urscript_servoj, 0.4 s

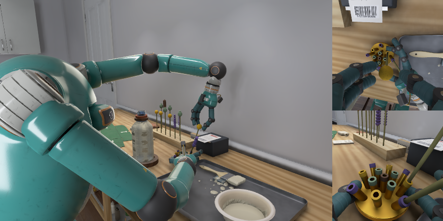R joints 58 17 -63 75 112 -11 13, 478 216 33, 26 94 -22, 96 -23 14, 84, tips 0 -48 148, 12 76 146, -12 30 147. L joints 109 46 -92 65 -70 97 -29, 544 194 181, -25 12 -96, 34 -92 -21, 33, tips 0 26 146, 12 -24 147, -12 -25 146. Torso joints 457. Base. Camera 211 -711 447, 20 96 -21, 98 -21 -3
servoj([1.0094, 0.2883, -1.1047, 1.3035, 1.9541, -0.1849, 0.2335]) # right
rq_move(86) # right
set_thumb([0.000, -0.048, 0.148]) # right
set_index([0.012, 0.076, 0.146]) # right
set_middle([-0.012, 0.030, 0.147]) # right
servoj([1.8969, 0.8026, -1.6089, 1.1268, -1.2158, 1.6915, -0.5101]) # left
rq_move(188) # left
set_thumb([0.000, 0.026, 0.146]) # left
set_index([0.012, -0.024, 0.147]) # left
set_middle([-0.012, -0.025, 0.146]) # left
set_torso([0.457])
set_base([0.000, 0.000, 0.0000])

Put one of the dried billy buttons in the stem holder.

servoj([1.0134, 0.2880, -1.1107, 1.2995, 1.9525, -0.1839, 0.2371]) # right
rq_move(117) # right
set_thumb([0.000, -0.044, 0.148]) # right
set_middle([-0.012, 0.016, 0.143]) # right
servoj([1.8971, 0.8027, -1.6093, 1.1258, -1.2161, 1.6921, -0.5107]) # left
rq_move(210) # left
set_thumb([0.000, 0.020, 0.146]) # left
set_index([0.012, -0.019, 0.147]) # left
set_middle([-0.012, -0.020, 0.146]) # left
